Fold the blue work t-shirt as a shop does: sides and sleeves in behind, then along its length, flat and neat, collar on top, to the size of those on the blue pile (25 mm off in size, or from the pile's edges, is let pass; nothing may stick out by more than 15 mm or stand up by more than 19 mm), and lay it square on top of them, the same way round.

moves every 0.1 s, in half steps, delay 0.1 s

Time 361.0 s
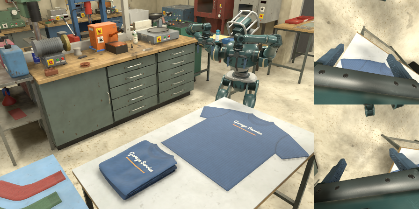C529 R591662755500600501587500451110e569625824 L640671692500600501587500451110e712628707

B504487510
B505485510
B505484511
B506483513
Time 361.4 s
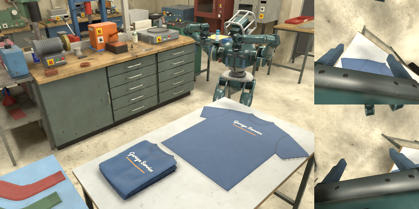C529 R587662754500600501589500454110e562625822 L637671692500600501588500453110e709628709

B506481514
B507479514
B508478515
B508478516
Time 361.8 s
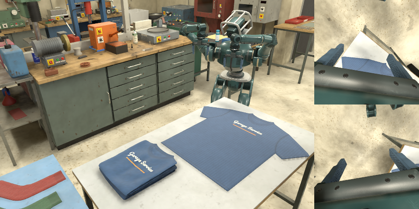C529 R580662751500600501591500457110e552625818 L632671692500600501590500457110e704628712

B508476517
B508474518
B509473519
B510472520
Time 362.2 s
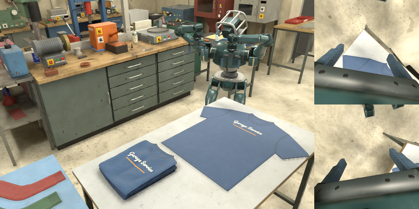C529 R572662748500600501593500462110e540625813 L627671692500600501592500462110e697628716

B510471521
B510470522
B511469522
B511468523
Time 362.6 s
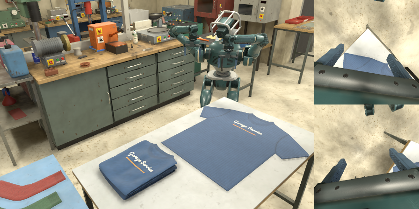C529 R562662743500600501595500468110e526625806 L621671690500600501595500468110e689628719

B511467524
B512467524
B512466524
B512465525
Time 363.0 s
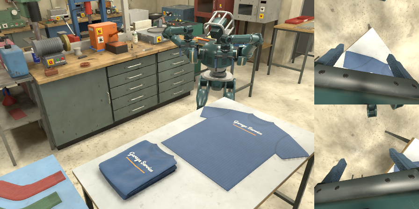C529 R552662737500600501597500475110e511625797 L615671689500600501597500475110e680628722

B513464526
B513463526
B513462527
B513463527
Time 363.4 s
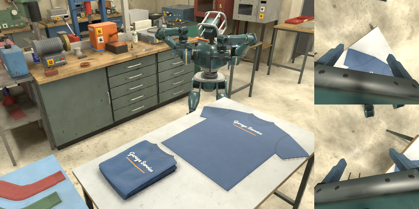C529 R541663729500600501599500483110e496625786 L607671686500600501598501483110e670628725

B513462528
B513461527
B514460528
B514460528
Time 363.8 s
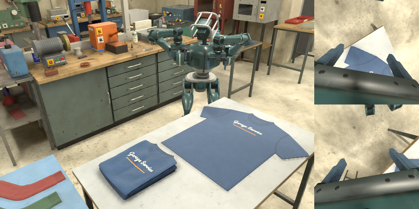C529 R530662721500600501600500492110e480625773 L600671683500600500600501491110e659628727

B514460529
B514460529
B514460529
B515459529
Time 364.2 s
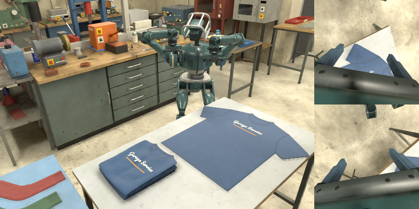C529 R520662710500600501600500500110e465625758 L592671679500600500600500500110e647628728

B515459529
B514459529
B514459529
B514459530
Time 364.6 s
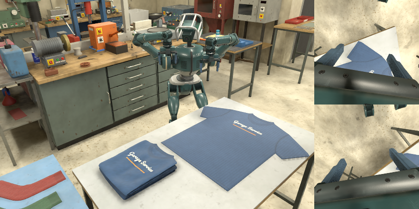C529 R509662698500600501599500510110e451625742 L584671674499600500600501510110e636628728

B515459530
B514460529
B514460528
B514461528
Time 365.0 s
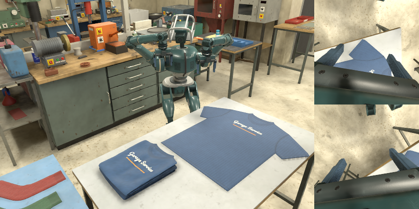C529 R501663687500600501598500518110e439625724 L579671669499600500598500518110e624628727

B514461528
B513462527
B513462527
B513463527
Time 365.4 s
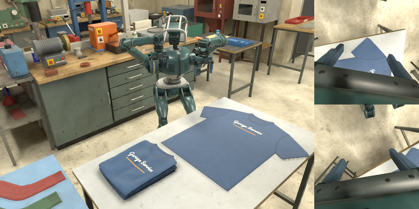C529 R494662675500600501596500526110e429625707 L572671663499600500597500526110e613628725

B513463526
B512464526
B512464526
B512465525
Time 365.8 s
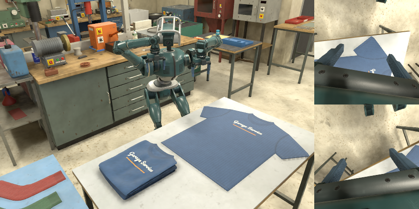C529 R488662663500600501594500534110e421625690 L567671658499600500594500534110e603628722

B512466524
B512466524
B511467523
B511468522
